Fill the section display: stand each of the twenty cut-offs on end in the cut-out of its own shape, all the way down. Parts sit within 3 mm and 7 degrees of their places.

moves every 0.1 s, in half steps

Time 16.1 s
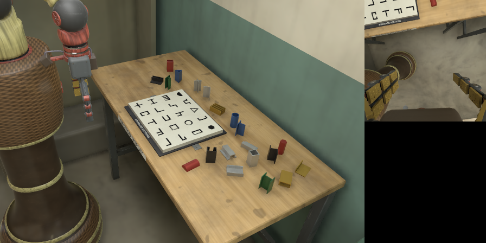C537 R436644450500600500538501407132e378502500

R497496500
B501497500
B503490500
R497498500 B507480500
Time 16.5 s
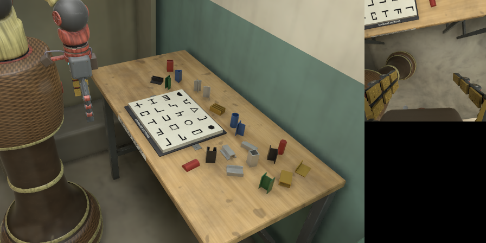C537 R437643448500600500538500407132e380502499

B511470500
B515460500
B518451500
B520444500
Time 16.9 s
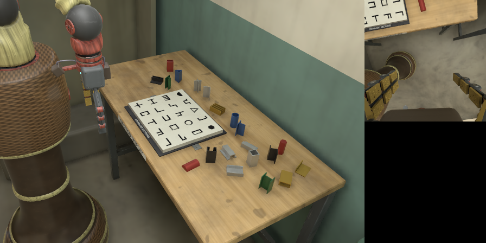C537 R448643437500600500538500407132e390502487

B522438500
B524434500
B525431500
B525430500
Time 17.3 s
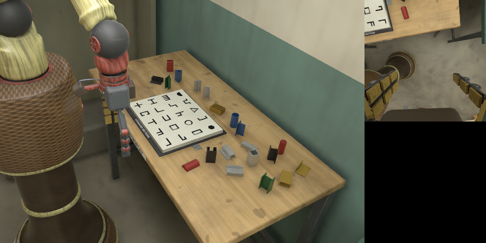C537 R469644414500600501538501407132e409502467

B524430500
B524433500
B523437500
B521443500
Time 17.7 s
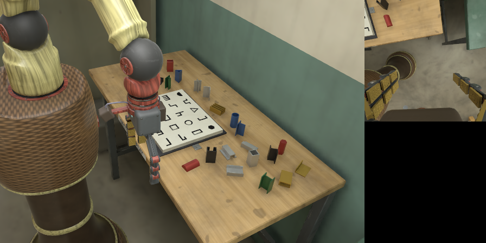C537 R487644393500600501538501407132e427501446

B517450500
B514459500
B511468500
B508479500
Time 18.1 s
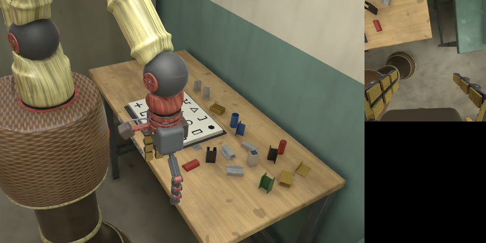C537 R498644380500600501538501407132e439501433

B504489500
hold
hold
hold
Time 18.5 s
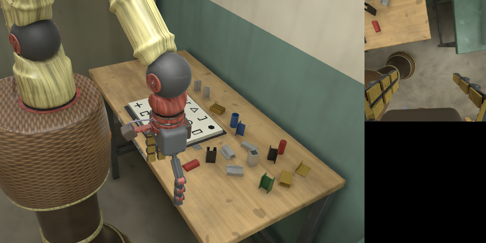C537 R499643380500600500538500407132e441501430

hold
hold
hold
hold
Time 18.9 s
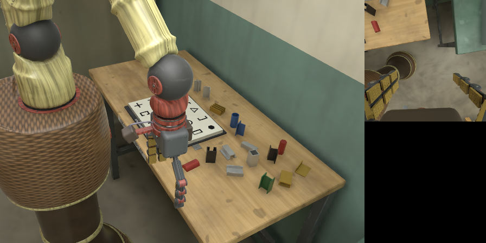C537 R500644379500600501538501407132e442502430

hold
hold
hold
R497498500
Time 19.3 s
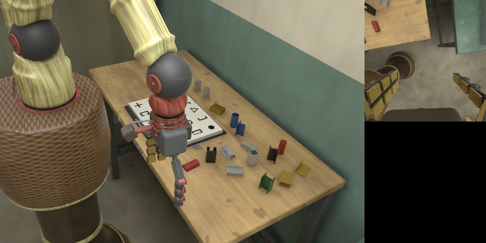C537 R499643379500600501538501407132e441502430

R497506500e505512497
R497520500e504524498
R496534502e504540498
R496544502e505548497
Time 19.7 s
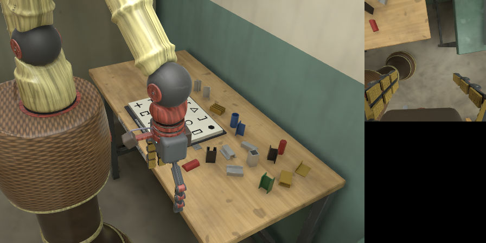C537 R499649379500600501538501407132e442506430

R496552502e508552493
R499548502e507550495
R499546502e505550497
R497540500e503548500
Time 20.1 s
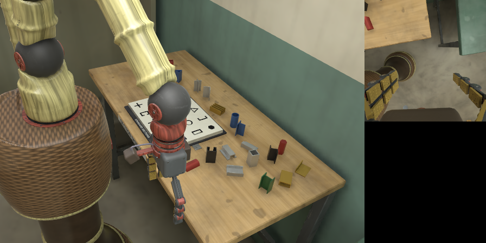C537 R499659379500600501538501407132e442515429

R496542502e502548497
R497540500e502546497
R497540500e504546498
R497540500e504546498
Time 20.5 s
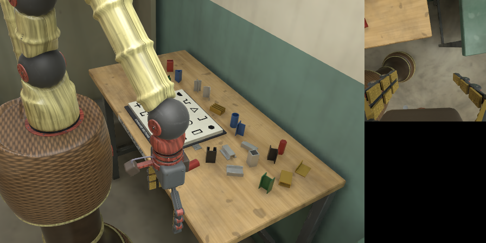C537 R499668379500600501538501407132e442524429

R496540502e503546500
R498540503e504546498
R498540503e504546498
R497532500e500542500
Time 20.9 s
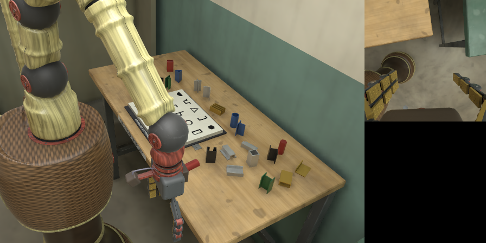C537 R499677379500600501538501407132e442533429

R497520500e498534503
hold
hold
hold
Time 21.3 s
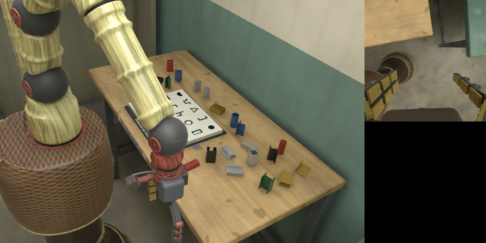C537 R499678379500600500538500407132e441537430

hold
hold
R502490520501498498500
R510482542501496498500
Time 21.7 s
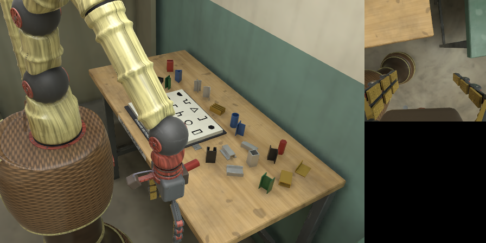C537 R500678381500600501538501408132e441537430

R521476576502494497500
R530480603504492495500
R533486621504490495500
R533490626504490495460
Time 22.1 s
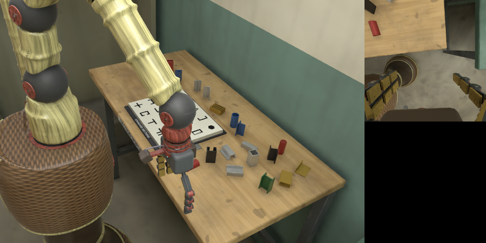C537 R506675402502600502543501410132e440533440

R531492627505490494460
R527494629508490493460
R523504631508488493500
R519516630507488495460
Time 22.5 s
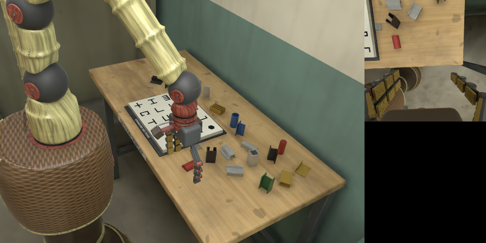C537 R512675427505600505550502413120e438531449

R515536625507490495460
R512552620507492495460
R508570612508492496460
R506578602507492495460
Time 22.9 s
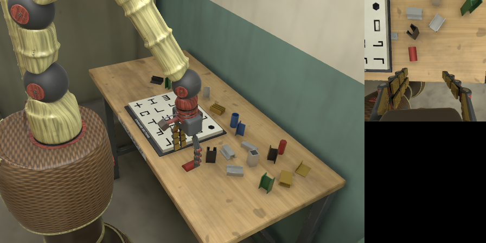C537 R515687451507599508555503416084e444534456

R503578587507492495461
R499570571505494497500
R499556546504496498500
R501542524
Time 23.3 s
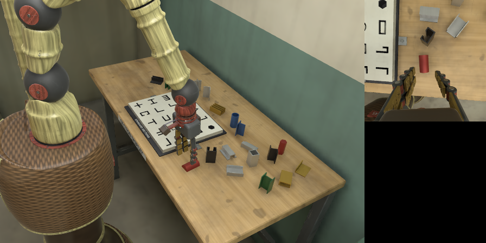C537 R515700463508599510558504418050e454541460

R501522508502498497500
hold
hold
hold
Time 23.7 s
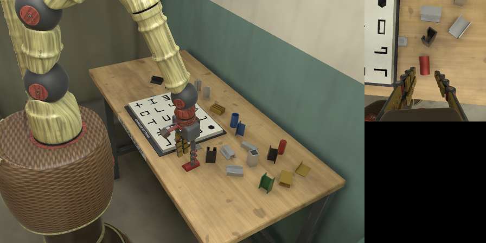C537 R515702464509599511558504419050e456543460

hold
hold
hold
R497496500
hold
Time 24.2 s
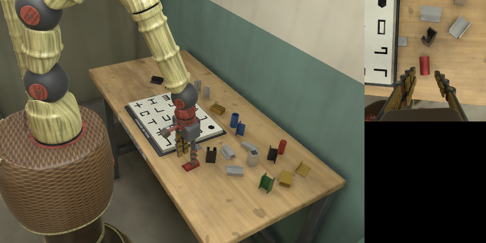C537 R515702464509599511558504419050e456543460

hold
hold
R499516504
R502534507
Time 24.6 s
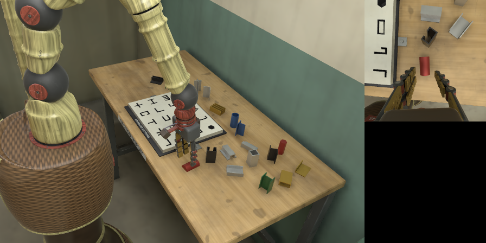C537 R515704464509599511558504419050e457543460

R503548510
R505544507
R499534504
R499520502
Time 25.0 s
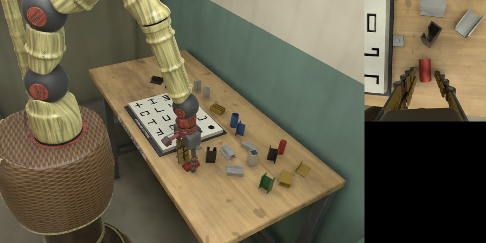C537 R516713466509599511558504419050e463549460

R499508502
hold
hold
R497500500500502500460
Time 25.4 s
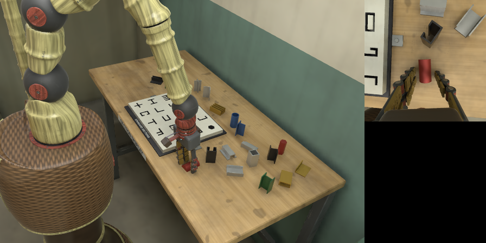C537 R516714466509599511558504419050e464550460

R497500500500502500460
R497500500502500501460
hold
R496500502502500501463
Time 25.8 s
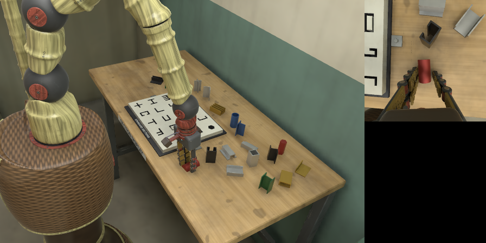C537 R516714466509599511558504418034e464550460

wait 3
R497500500500500500490
R497500500500500500490
R497498500500500500490
R497490500
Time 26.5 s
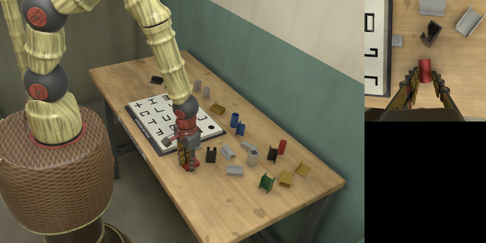C537 R516714466509599511558504418032e464550460

R497478500
R497460500
R497448500
R497448500
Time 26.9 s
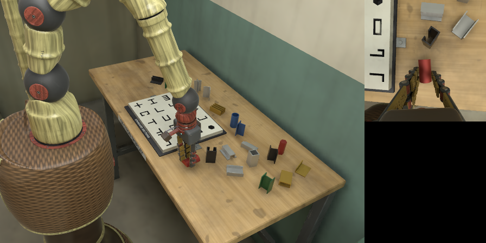C537 R516706466509599511558504418032e460546460

R498456499
R498474499
R500488500
hold
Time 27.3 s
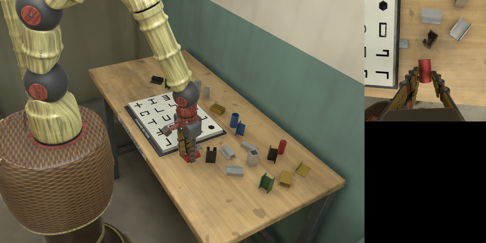C537 R516702466508599511558504418032e457543461

hold
hold
R497484500505510504500
R498474503510522510500
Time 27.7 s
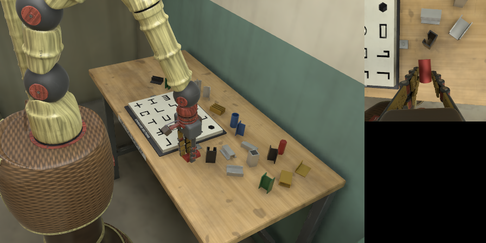C537 R516701466507599513554507416032e456542460

R501468506518540519500
R499472507524554527500
R502474507528564535500
R501480506529566541500
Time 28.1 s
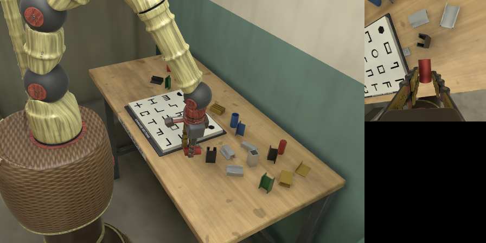C537 R517696467495596528516528406032e459542457

R501486506531564545500
R499492507533562549500
R499496507533558552500
R499500507532554556500
